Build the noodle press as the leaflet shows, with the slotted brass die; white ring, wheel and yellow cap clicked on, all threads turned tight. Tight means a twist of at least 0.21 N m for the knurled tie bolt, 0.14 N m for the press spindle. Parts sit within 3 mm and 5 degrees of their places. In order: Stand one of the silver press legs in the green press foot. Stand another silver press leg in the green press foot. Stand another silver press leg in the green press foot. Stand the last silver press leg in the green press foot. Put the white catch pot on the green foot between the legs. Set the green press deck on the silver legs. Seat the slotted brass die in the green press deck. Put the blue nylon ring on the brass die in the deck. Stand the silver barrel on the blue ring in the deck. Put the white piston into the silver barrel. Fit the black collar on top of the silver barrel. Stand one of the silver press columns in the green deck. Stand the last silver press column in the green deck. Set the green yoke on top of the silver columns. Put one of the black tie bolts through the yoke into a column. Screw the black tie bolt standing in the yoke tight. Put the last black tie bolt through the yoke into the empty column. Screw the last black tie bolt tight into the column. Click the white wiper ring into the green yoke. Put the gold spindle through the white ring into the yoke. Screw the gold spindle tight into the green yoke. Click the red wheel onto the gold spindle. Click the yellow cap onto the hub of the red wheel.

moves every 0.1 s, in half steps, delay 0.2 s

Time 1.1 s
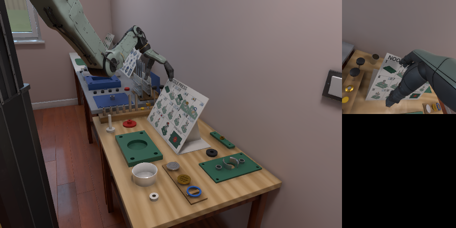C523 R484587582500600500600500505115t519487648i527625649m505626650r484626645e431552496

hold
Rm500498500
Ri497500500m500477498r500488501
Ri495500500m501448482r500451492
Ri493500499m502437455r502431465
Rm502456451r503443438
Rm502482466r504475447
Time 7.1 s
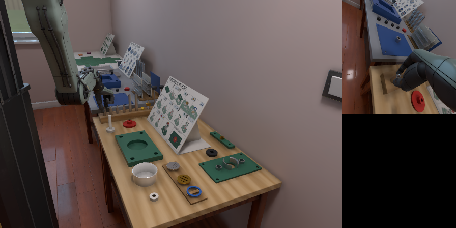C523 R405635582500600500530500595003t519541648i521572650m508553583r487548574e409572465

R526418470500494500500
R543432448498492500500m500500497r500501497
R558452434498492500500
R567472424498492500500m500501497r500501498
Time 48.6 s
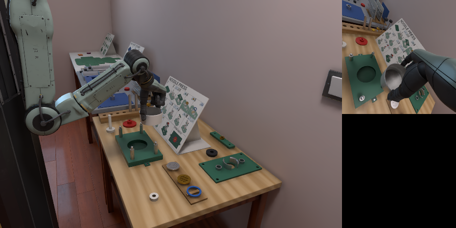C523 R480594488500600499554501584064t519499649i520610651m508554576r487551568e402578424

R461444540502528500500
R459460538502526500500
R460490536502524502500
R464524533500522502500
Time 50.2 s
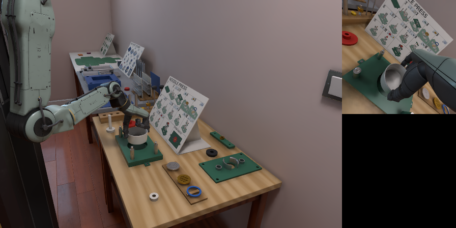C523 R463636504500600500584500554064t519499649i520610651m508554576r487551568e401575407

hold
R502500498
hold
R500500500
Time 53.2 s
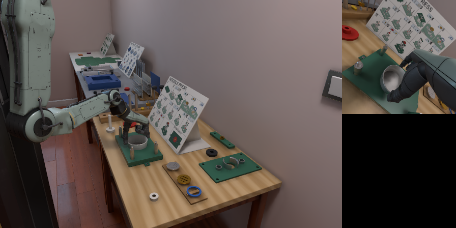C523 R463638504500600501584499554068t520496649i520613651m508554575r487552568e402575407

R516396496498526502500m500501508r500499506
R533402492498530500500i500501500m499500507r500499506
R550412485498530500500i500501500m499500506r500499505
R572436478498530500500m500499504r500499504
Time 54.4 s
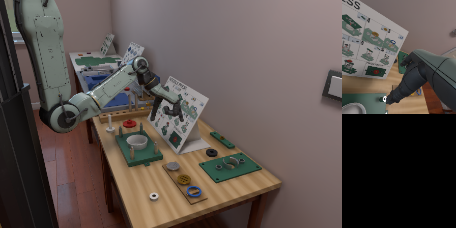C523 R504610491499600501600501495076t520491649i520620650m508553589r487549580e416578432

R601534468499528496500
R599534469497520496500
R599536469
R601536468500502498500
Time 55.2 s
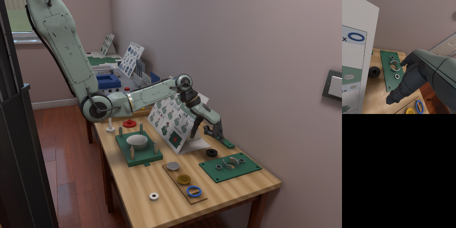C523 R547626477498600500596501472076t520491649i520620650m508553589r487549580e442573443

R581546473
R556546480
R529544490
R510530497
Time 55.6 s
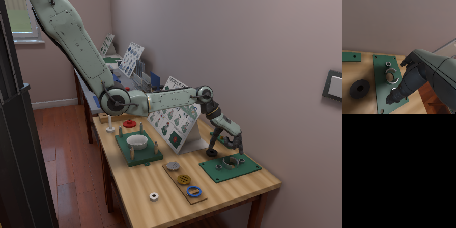C523 R566635471499600500596501472076t520492649i520620650m508553589r487549580e457567445

R504514497
R500506498
hold
hold
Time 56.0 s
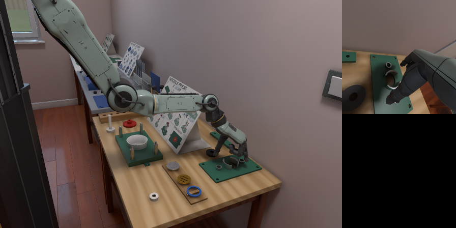C523 R568641470499600500596501472076t520492649i520620650m508553589r487549580e459566446

hold
R502506502t500504500i500498500
R504512503t500507500i500494500
R504512503t500510500i500492500
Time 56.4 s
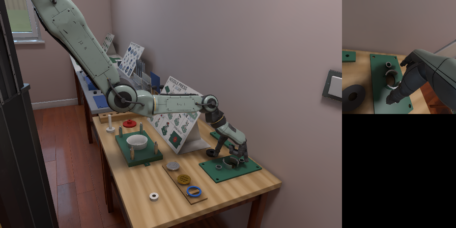C523 R568642470500600500596500472074t520493649i520619650m508553589r487549580e459566446

R502514502t500510500i500491500
R502514500t500504500i500496500
R502512500t500503500i500496500
R500512500500500498500t500503500r500500499
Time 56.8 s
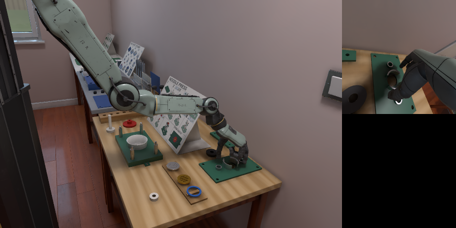C523 R569645470500600500596500472058t520504649i520609650m508553589r487549580e460565446

R500514500t500508500i500493500m500500498r500500497
R500514500t500501500i500499500m500500501r500499500
R500512500m500500501r500500501
R500508500
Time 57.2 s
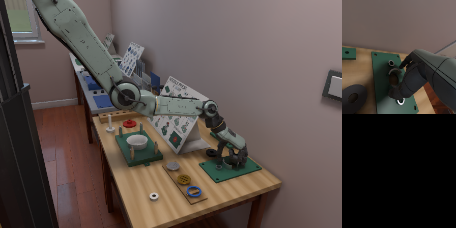C523 R569648470500600500596500472050t520509649i520604650m508553588r487548578e461565447

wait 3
Rt500503500i500497500
Rt500504500i500496500
Rt500504500i500496500
Rt500504500i500496500
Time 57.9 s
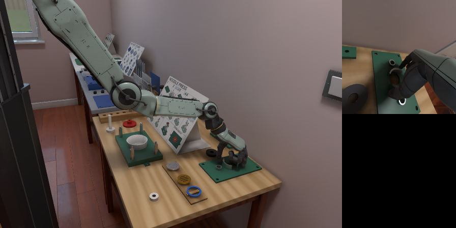C523 R569649470501600500596499472052t520508649i520605650m508553590r487549580e462564447

Rt499504500i500496500
Ri500496500
Rt500499500i500496500
Rt500498500i500495500
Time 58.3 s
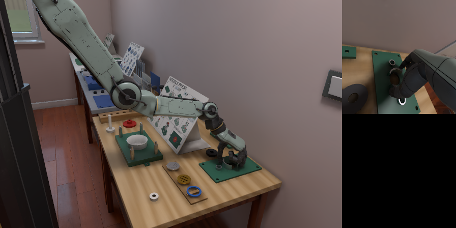C523 R569649470500600500596499472045t520511649i520598650m508553590r487549580e462564447

Ri500495500
Rt500506500i500495500
Rt501519499i502484498m500500497r500500497
Rt501531496i503473495m500500496r500500496
R496490499500498500500t502533494i504469493
R491470495500494500500t502534494i504467492m500500496r500500497
R482452488500488500500m500500496r500500497
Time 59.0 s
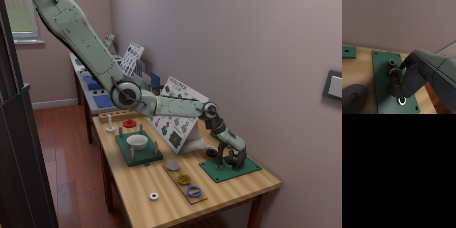C523 R569649470500600500596500472041t520513649i520595650m508553586r487549576e461565447

R469444480502482500500m500500496r500500497
R456440474502478500500m500500496r500501497
R450438470500476500500
R445438467500474500500m500500497r500501497
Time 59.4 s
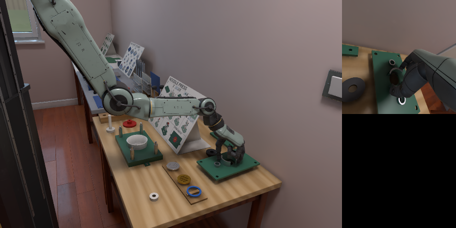C523 R563640467500600500599500483041t520514649i520594650m508553582r487549573e449571441

R439438464500472500500m501500497r500501497
R432432459500468500500
R427428455500466502500m500501498r500501498
R425426456500466502500
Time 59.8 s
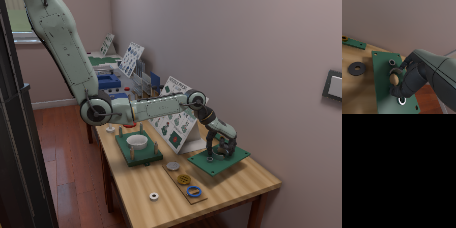C523 R550627459501600500600499503041t520514649i520594650m508553577r487550569e434576434

R428428457500466502500
R430432457500466502500
R436438460500470502500
R450452470500478502500
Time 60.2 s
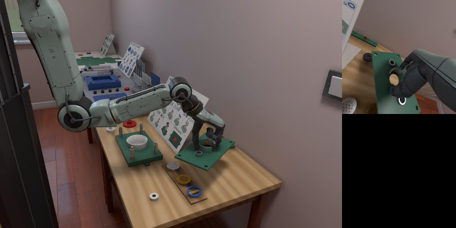C523 R534612450501600500596499529041t519514649i520594650m508554576r487551568e422578430

R469466482500486502500
R487482492
R498492498500498502500
hold
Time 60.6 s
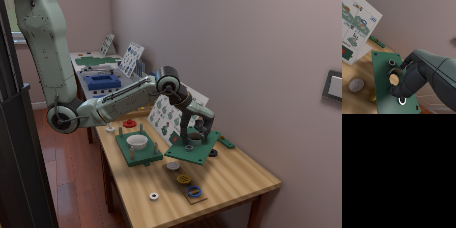C523 R524604444502600500590498543041t519514649i520594650m508554576r487551568e418578429

hold
B499500501
B497500507
B492500516
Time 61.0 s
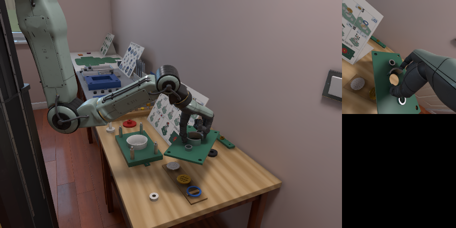C523 R524604444501600500590499543041t519514649i520594650m508554576r487551568e419578429

B487500526
R496494503 B482499535
B478499544
B474499550
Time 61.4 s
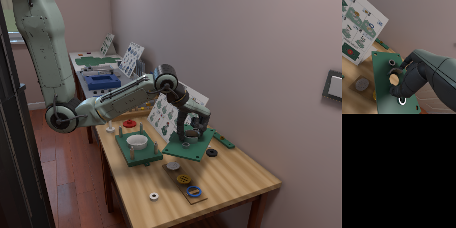C523 R519604452500600501587499548041t519514649i520594650m508554576r487551568e413578431

R498496500 B472499555
B470498560
B469498563
R498494500 B468498562
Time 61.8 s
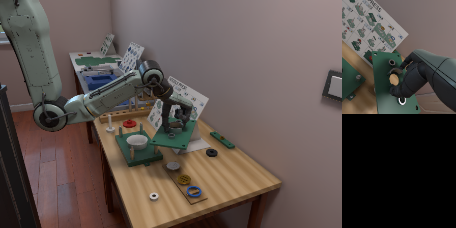C523 R502604470500600500579499562041t519514649i519594650m508554576r487551568e400578433

B468498560
B470498558
B472498555
B475499549
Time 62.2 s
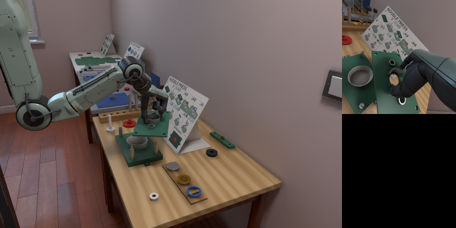C523 R478604489500600500565499576041t519514649i520594650m508554576r487551568e386578432

B479499541
B483499534
R502496498 B487499525
B492500515
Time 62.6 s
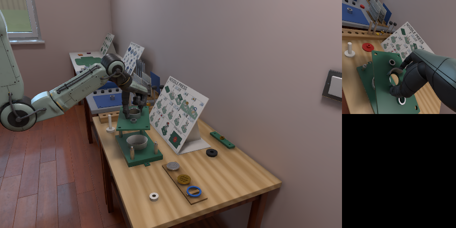C523 R458604499501600501554499584041t519514649i520594650m508554576r487551568e376578430

R502496498
hold
hold
hold
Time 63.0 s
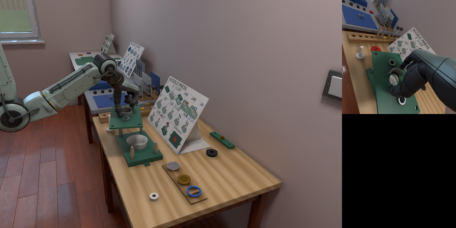C523 R452604501501600501551499586041t519514649i520594650m508554576r487551568e373578429

hold
R500496500
R510510503500494500500
R523528507500486500500
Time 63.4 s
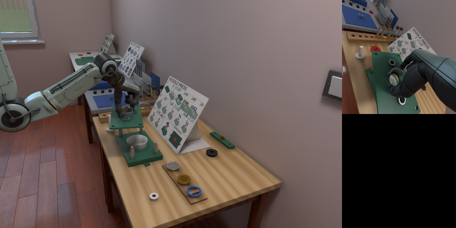C523 R453604501500600501550499586041t519514649i520594650m508554576r487551568e374578429

R538550513500476500500
R547562518500470500500
R536564511500474500500
R519554506502482498500
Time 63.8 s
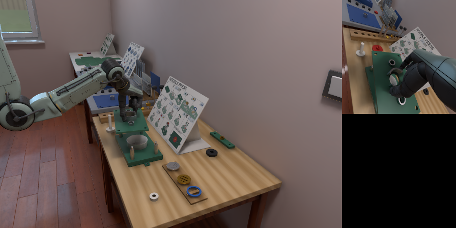C523 R459613503500600500538500592041t520514649i520594650m508554576r487551568e381578433

R506532501
R500510500500498498500
hold
R500496500500500500500
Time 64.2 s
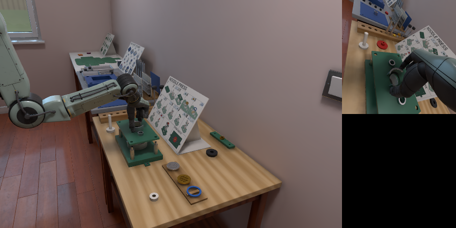C523 R463624505500600501528499596041t520514649i520594650m508554576r487551568e384577434

hold
hold
R498494498
hold
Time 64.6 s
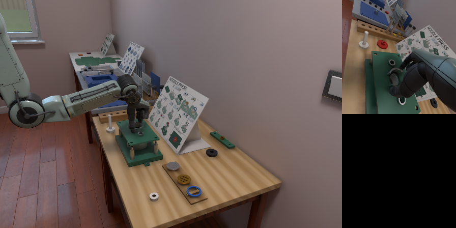C523 R463624505500600500527500596041t520514649i520594650m508554576r487551568e384577434

hold
Rt503534494r500501500
R500498500
R500502500
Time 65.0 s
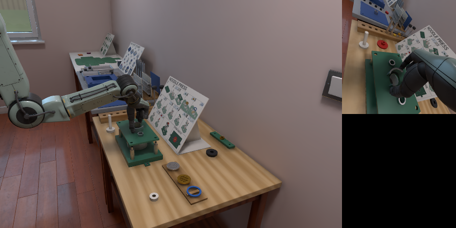C523 R463624504500600501528499596041t520514649i520594650m508554576r487551567e383577434

R502506500500500502500
R502506500
R502506500
R500506500
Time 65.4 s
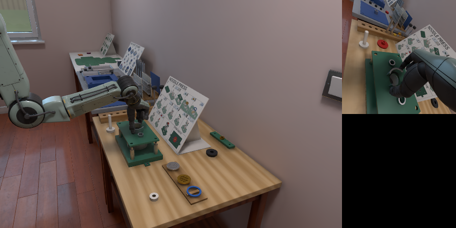C523 R463626504500600501527500596041t520514649i520594650m508554576r487552567e384577434

R500504498
R498506498
R498506500
R500506500
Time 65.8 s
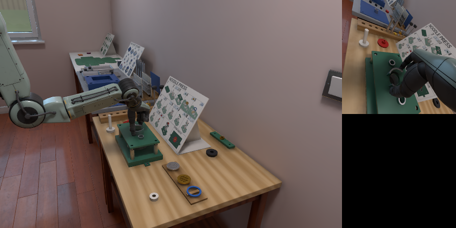C523 R463628504499600501528500596041t520514649i520594650m508554576r487552567e384577434

R500504500
hold
hold
hold
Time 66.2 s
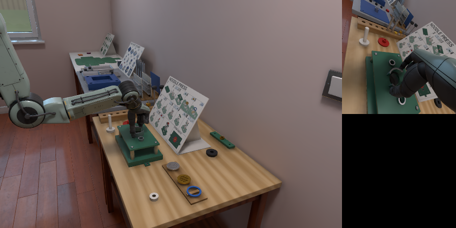C523 R463631505499600501528500596041t520514649i520594650m508554576r487552567e384577434

hold
R500500500t502524497i503477496
Rt501507500i501493500
R500496498t500499500i500501500
R500492498
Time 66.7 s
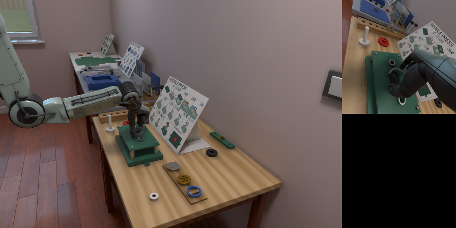C523 R463631505499600501528500596042t520513649i520595650m508554576r487552567e384577434

R500478498500504500500
R503466496500508500500t500499500i500500499
R517456478500518500500t500497500i500502500
R535454457500528502500t500494500i500508500m500499504r500498504
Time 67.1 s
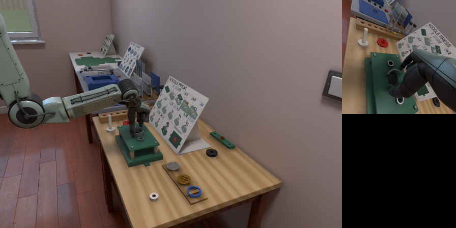C523 R464627504500600501530499596044t520512649i520597650m508554576r487552567e384577434

R551464441500534502500t500496500m500500507r500499506
R559478431498536500500i500505500m500500507r500499506
R563492427498536500500m500500507r500499506
R565498427498536498500t500501500m500499506r500498505
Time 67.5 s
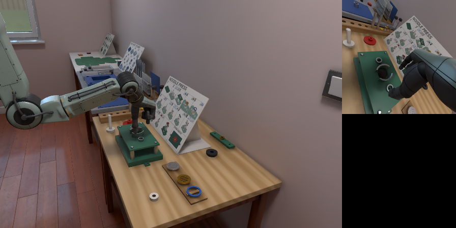C523 R474618492499600501553499585053t520507649i520604650m508553583r487551573e384577432

R563504425498538498500m500499505r500498505
R565510425498538498500
R565516427498538498500
R563520429498538498500
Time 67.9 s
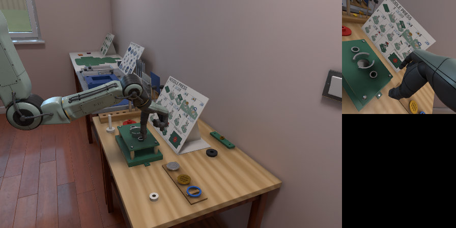C523 R488619475499600501574500567052t520507649i519605650m508552589r487548579e387577430

R561526429498536498500
R561532429498536498500
R559536430498538498500
R557542432498538498500
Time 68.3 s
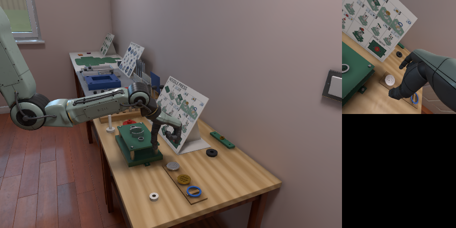C523 R501624459499600501590500543052t520508649i519605650m508552589r487548580e392576429

R556550438498536498500
R549558445498536498500
R531560464498528498500
R516556482498518498500
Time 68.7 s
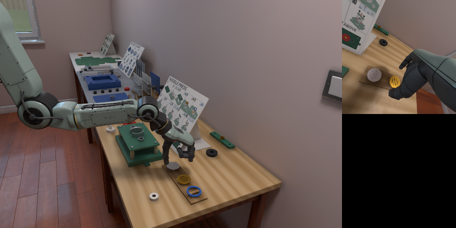C523 R513635445499600501599501516052t520508649i519605650m508552589r487548580e399574428

R505536495498510498500
R500516502
R498506502
R498504500500500498500
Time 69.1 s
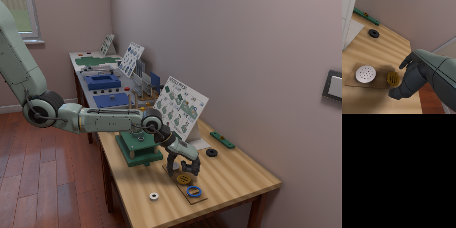C523 R516643443500600500600500507052t520508649i519605650m508552589r487548580e401573429

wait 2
Ri500498500
Rt500504500i500495500
Ri500495500
Ri500495500
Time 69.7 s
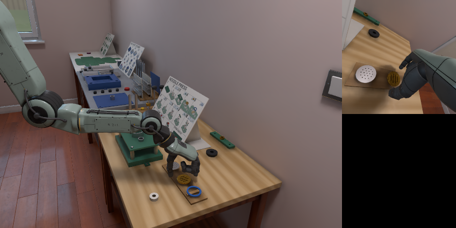C523 R515644443500600500600500507051t520508649i520603650m508552589r487548580e401573429

Rt500503500
Rt500503500
Rt500499500
Rt500506500i501492500m500500499r500500499
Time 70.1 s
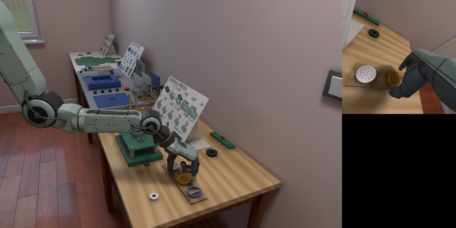C523 R515644443500600500600500507043t520513649i520598650m508552589r487548580e401573429

Rt500501500i500499500m500501500r500501500
Rt500504500i500498500
Rt499500500i499504500m500500501r500500501
hold
hold
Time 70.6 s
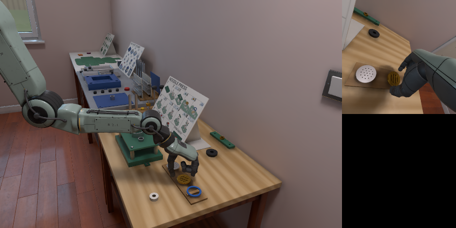C523 R515644443500600500600500507040t519516649i519596650m508553590r487548580e401573429

R504512499i500501500
R510524501
R508528501500500502500
R502526500
R498516500
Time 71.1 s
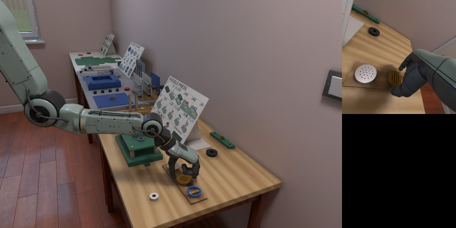C523 R517648443500600500600500507040t519516649i519597650m508553590r487548580e403572429

R500504500
hold
hold
Rt500503500i500496500
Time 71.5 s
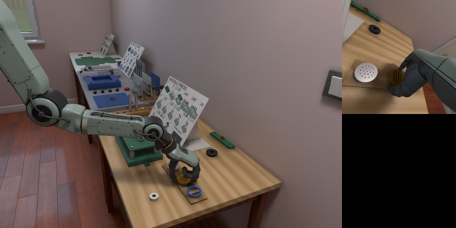C523 R517650443500600500600500507040t519516649i519597650m508553590r487548580e404572429

Rt500505500i500495500
Ri500495500
Rt500504500i500499500
Rt500504500
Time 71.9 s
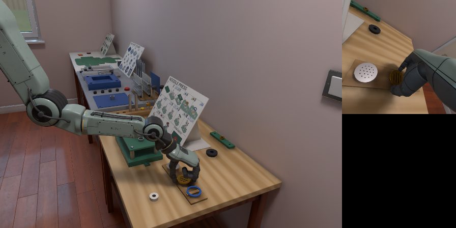C523 R517650443500600500600500507035t519519649i519595650m508552590r487548580e404572429

Rt500504500
Rt500505500
Rt501503499i501496500m500500499r500500499
Rt501507498i501492499m500500497r500500497
Rt501510498i501488499m500499496r500500496
R498490502500498500500m500500496r500500496
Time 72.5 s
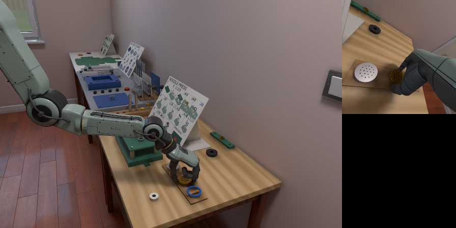C523 R517650443500600500600500507033t519522649i519595650m508553589r487548580e404572429

R496470503500494500500m500500496r500500496
R488450514500486500500t501511499i501490499m500500496r500500497
R470440532500478500500m500500496r500500497
R452440551500470500500m500500496r500501497
